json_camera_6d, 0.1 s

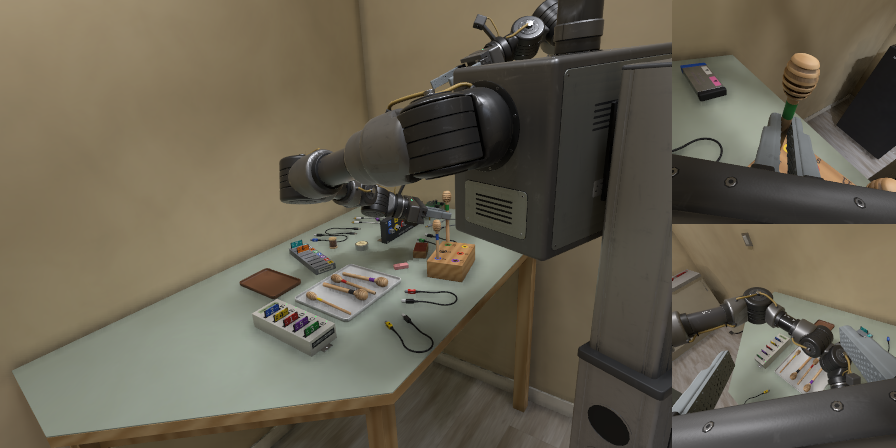R 255 -333 943, -88 47 4, -11 -28 95, 110. L 312 -26 1144, 98 17 11, 5 33 -94, 8. Base. Camera 543, -11 -93 -34
{"right": {"position": [0.255, -0.333, 0.943], "rotation": [-0.456, -0.838, -0.301, -0.106, -0.285, 0.953], "gripper": 0.110}, "left": {"position": [0.312, -0.026, 1.144], "rotation": [0.194, -0.928, -0.319, 0.045, 0.333, -0.942], "gripper": 0.008}, "base": [0.000, 0.000, 0.000]}

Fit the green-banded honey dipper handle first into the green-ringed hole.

{"right": {"position": [0.255, -0.333, 0.942], "rotation": [-0.456, -0.837, -0.301, -0.106, -0.285, 0.953], "gripper": 0.110}, "left": {"position": [0.312, -0.023, 1.146], "rotation": [0.195, -0.928, -0.318, 0.047, 0.333, -0.942], "gripper": 0.000}, "base": [0.000, 0.000, 0.000]}
